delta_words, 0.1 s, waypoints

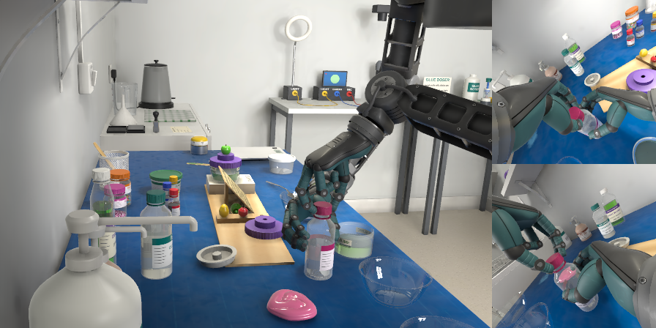R 145 357 866, 22 36 -91, -97 -4 -25, 44, tips 16 16 124, 21 75 125, 5 74 125, -12 71 121. L 150 296 864, 0 100 -1, 97 0 24, 25, tips 16 -29 124, 23 -68 125, 7 -70 125, -10 -43 56. Base. Camera 433, 1 25 97, 100 -3 0

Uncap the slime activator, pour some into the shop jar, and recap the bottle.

R right 0 tipaway 0 close 14t502538489i499478495m500488497r501496499 L left 1 near 1 cw 38 close 15t501484496i499508498m500506498r500501501 B500500500
